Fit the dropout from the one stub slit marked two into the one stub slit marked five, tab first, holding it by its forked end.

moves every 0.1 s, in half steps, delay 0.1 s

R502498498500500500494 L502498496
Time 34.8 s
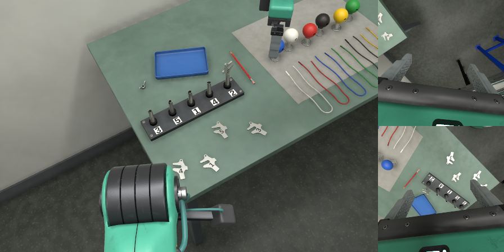C556 R544647409501600500479501402110e637598411 L482642286500600499480499402110e493598195

R498502504500496500500
R487512515500490500494
R474526532500482500500
R459542549500474502493
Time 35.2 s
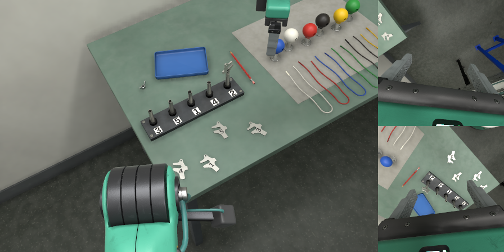C556 R542649412501600500485500401098e635599412 L483642286500600499480499402110e493598195

R452556559500468502500
R452560559502466500494
R454564553502466502500
R457568549502468502494 L502498496
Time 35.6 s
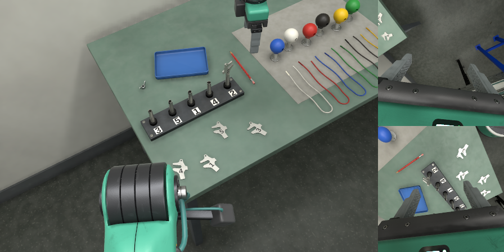C556 R531662425501600500509500400085e625603415 L482642286500600499480499402110e493598195

R463574546502468502500
R467580542502466502496
R472584534500466502500
R478588525500468502500
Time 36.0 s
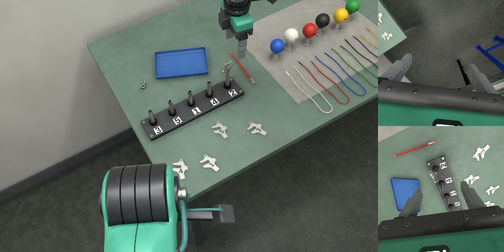C556 R522679435501600500534499406075e613604416 L482642286500600499480499402110e493598195

R485582515502468504500
R494566506502466504500
R498546502502472502500
R500528500502480500500
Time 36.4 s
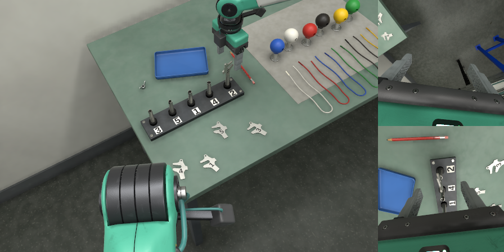C556 R519697438500600500556500417075e605608417 L482642286500600499480499402110e493598195

R500512498500488500500
R500502496500496502500
hold
hold
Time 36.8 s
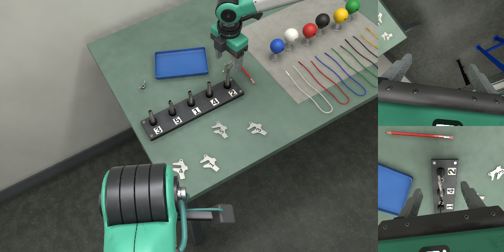C556 R519700438500600500562500422075e603609417 L482642286500600499480499402110e493598195

hold
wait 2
R504494496
hold
hold
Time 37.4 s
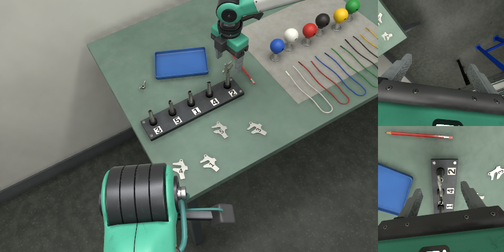C556 R519699438500600500562500422075e604609417 L482642286500600499480499402110e493598195

R502496496
hold
R502498498500500500486
R502502498500500498500
R502508500502500498481
R500514500502500498500
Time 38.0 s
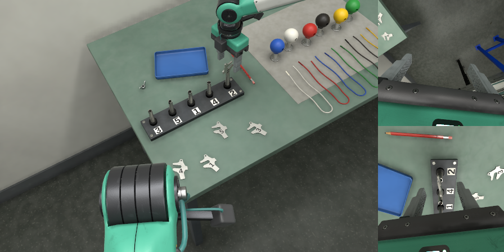C556 R519700438500600500562500422061e603609417 L482642286500600499480499402110e493598195

R502518498502500498486
R502512498
R502506498500500500486
R502502498
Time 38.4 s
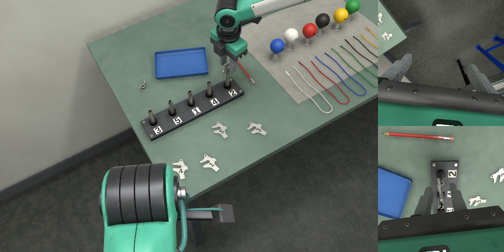C556 R519704439502600501562500422034e601609417 L482642286500600499480499402110e493598195

R502500498
hold
hold
R502496498502500500480
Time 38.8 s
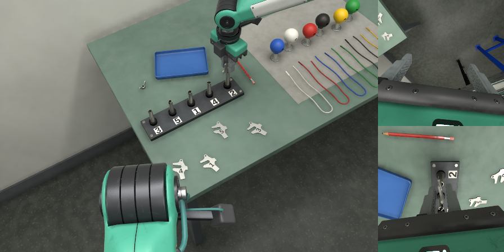C556 R519704439502600501562500422020e601609417 L482642286500600499480499402110e493598195

hold
R502496496500500500500
hold
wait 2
R502492498
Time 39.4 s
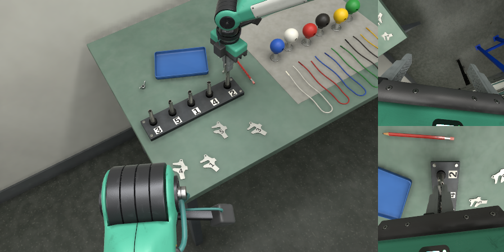C556 R519704439502600501562500422004e601609417 L482642286500600499480499402110e493598195

R502484498
R502474496
R500468496
R489464489500498500500
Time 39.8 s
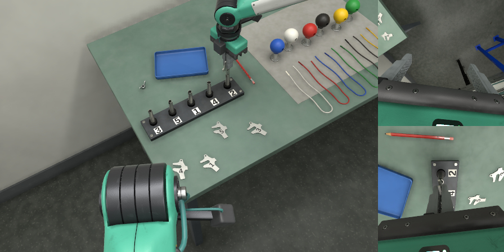C556 R519701439502600501562500422004e602609417 L482642286500600499480499402110e493598195

R469460480500494500500
R444462466500492500500
R423470455500492500500
R413478450500492500500
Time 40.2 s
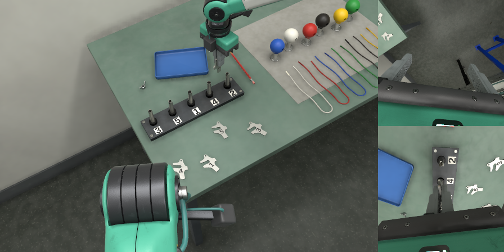C556 R509693433502600501566500425004e596604415 L483642286500600499480499402110e493598195

R411482450500492500500
R411486448500490502500
R413490448502490502500
R421496455502492502500
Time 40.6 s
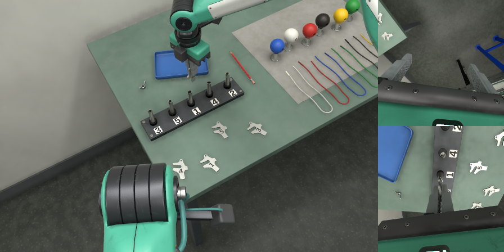C556 R489691422502600501571499429004e577600408 L482642286500600499480499402110e493598195

R429500459500492502500
R446508468500494500500
R463514477500496500500
R481516487
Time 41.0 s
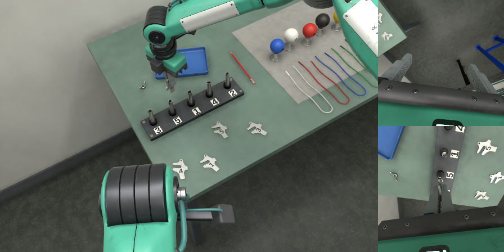C556 R475692414502600502574499433004e561602401 L482642286500600499480499402110e493598195

R496512494
R502504498
hold
hold
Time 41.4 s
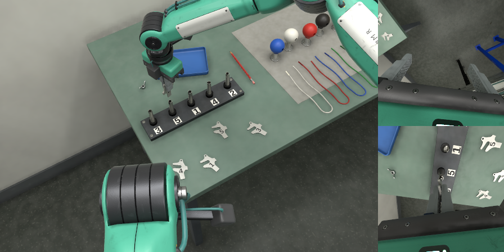C556 R473695414502600501575500434004e558604400 L483642286500600499480499402110e493598195

hold
R500510496
R500522496502498502500
R500526496e483508491
R502522498e481502487
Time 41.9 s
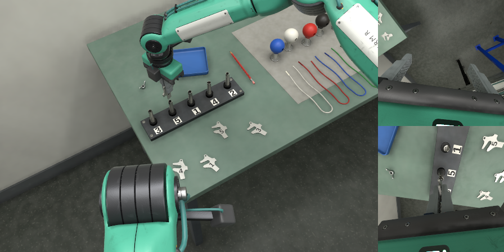C556 R473698413501600502575500434004e558606400 L482642286500600499480499402110e493598195

R502514496e481504489
R502506496
R504502496
R506504496
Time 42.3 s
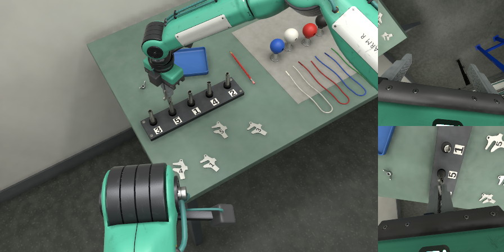C556 R473701413501600502575501434004e556605398 L483642286500600499480499402110e493598195

hold
R502500496
hold
hold
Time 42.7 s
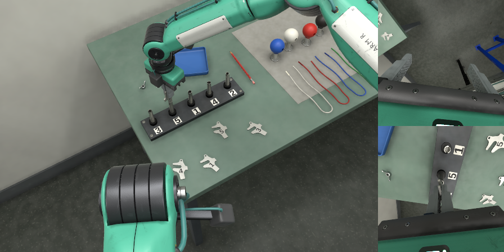C556 R473703413501600502575501434004e556605398 L482642286500600499480499402110e493598195

R502496498
hold
hold
R502502496e487502491
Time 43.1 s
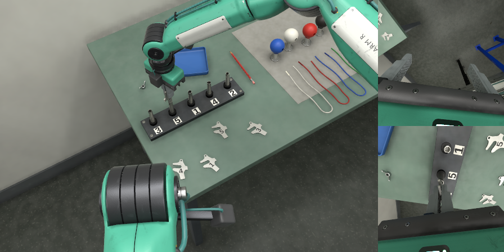C556 R473703413501600502575501434004e555605398 L482642286500600499480499402110e493598195

R502506496e483502489
R502506496e485502489
R502504498e485506491
hold
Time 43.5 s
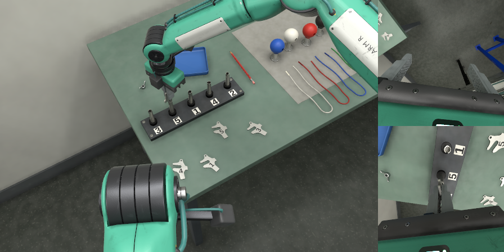C556 R473704413501600502575501434004e554605397 L482642286500600499480499402110e493598195

hold
R502500498500502500521
hold
hold
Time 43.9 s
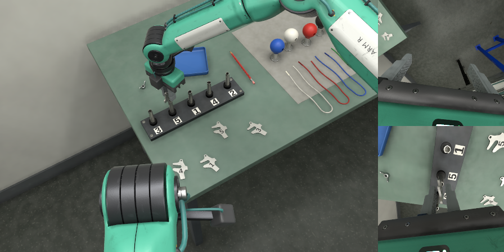C556 R473705413501600502575501434025e553605397 L482642286500600499480499402110e493598195

hold
R502488496500498500526
R502450496
R502410496500500500515
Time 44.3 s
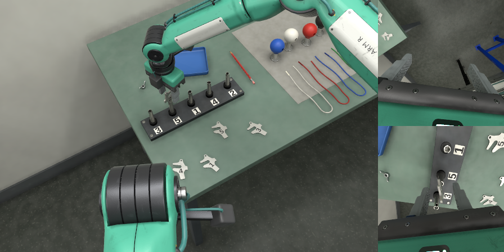C556 R473703413501600502575500434051e554604397 L482642286500600499480499402110e493598195

R502392496
R502398496
R500436496
R500480496
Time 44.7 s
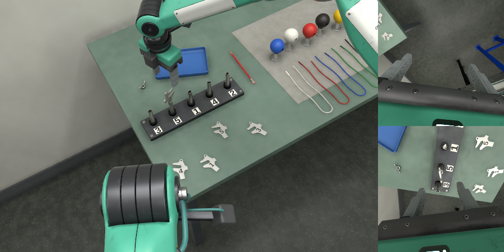C556 R473682413500600502575501434061e559595396 L483642286500600499480499402110e493598195

R500498498
hold
hold
hold
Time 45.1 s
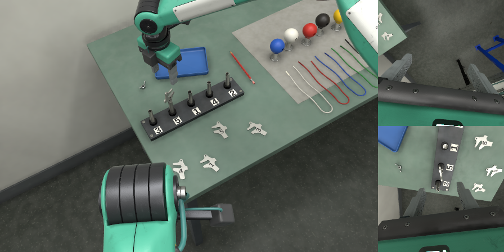C556 R472681413501600502575500434061e559594396 L482642286500600499480499402110e493598195

hold
hold
hold
hold
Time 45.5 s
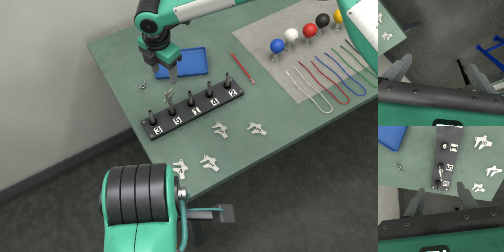C556 R473681413501600502575500434061e559594396 L482642286500600499480499402110e493598195

hold
hold
hold
hold
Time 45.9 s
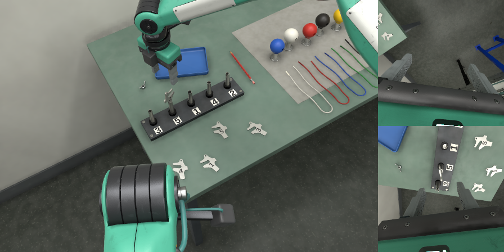C556 R473681413501600502575500434061e559594396 L482642286500600499480499402110e493598195

done
